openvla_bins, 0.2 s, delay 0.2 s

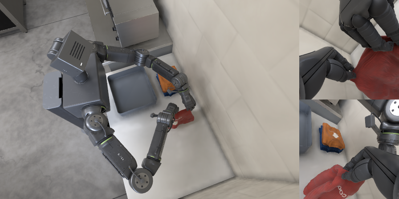R 129 72 1015, 15 34 93, 39 -88 26, 2, tips 12 28 106, 18 43 106, 4 43 106, -11 41 103, -24 40 92. L 236 57 1017, 28 49 83, -32 -77 56, 0, tips 12 -31 106, 17 -42 106, 2 -40 106, -11 -38 102, -23 -40 91. Base. Camera 1208, -5 -40 -92

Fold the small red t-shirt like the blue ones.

128 114 134 127 126 123 0 128 128 128 128 128 128 128 128 128 128 128 128 128 128 128 127 112 135 128 126 122 0 128 128 128 128 128 128 128 128 128 128 128 128 128 128 128 127 123 123
